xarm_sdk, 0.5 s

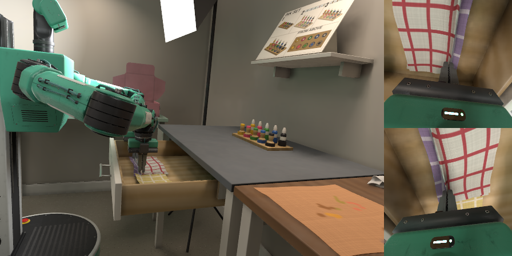R 433 -238 699, 0 0 -100, 100 -1 0, 2. L 431 -52 698, 0 0 -100, -100 2 0, 2. Base. Camera 278 -1181 1040, 35 92 -17, 94 -34 8
right.set_servo_cartesian([433.5, -238.0, 699.1, -179.8, -0.1, 89.6])
right.set_gripper_position(17)
left.set_servo_cartesian([430.7, -52.0, 698.4, 179.9, 0.1, -91.1])
left.set_gripper_position(17)
base.move(0.0, 0.0, 0.0)

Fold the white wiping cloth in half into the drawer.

right.set_servo_cartesian([432.3, -238.6, 702.1, -179.7, 0.0, 89.7])
right.set_gripper_position(125)
left.set_servo_cartesian([430.0, -51.1, 700.7, 179.8, 0.1, -91.1])
left.set_gripper_position(125)
